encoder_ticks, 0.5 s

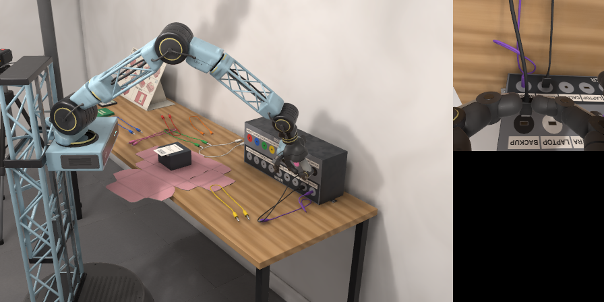R joints 16 50 9 80 16 39 -148, 908 -65 148, 25 25 -93, -60 80 5, 10, tips 0 -20 159, 30 95 176, 0 14 161, -30 94 177. Torso joints 537. Base. Camera 611 -1929 1112, 1 91 -42, 100 -1 0
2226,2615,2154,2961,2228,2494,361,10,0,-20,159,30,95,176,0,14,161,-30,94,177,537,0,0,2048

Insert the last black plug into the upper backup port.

2193,2633,2138,2920,2211,2503,393,0,0,-10,153,30,95,176,0,-2,152,-30,94,176,537,0,0,2048
